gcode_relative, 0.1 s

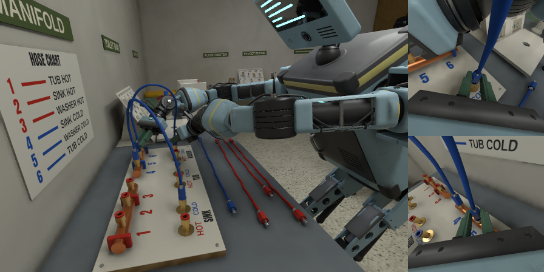R 769 -155 104, 54 64 -54, 76 -65 0, 19. L 628 -231 78, 55 -63 -54, -76 -65 -2, 19. Base. Camera 649 643 380, -15 -94 -32, -98 18 -4

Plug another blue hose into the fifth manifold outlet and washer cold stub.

T1 G91 G1 X-0.1 Y-0.1 Z-2.0 A0.0 B0.0 C0.0 S0.0
T2 G91 G1 X-0.1 Y0.1 Z-2.1 A0.0 B0.0 C0.0 S0.1
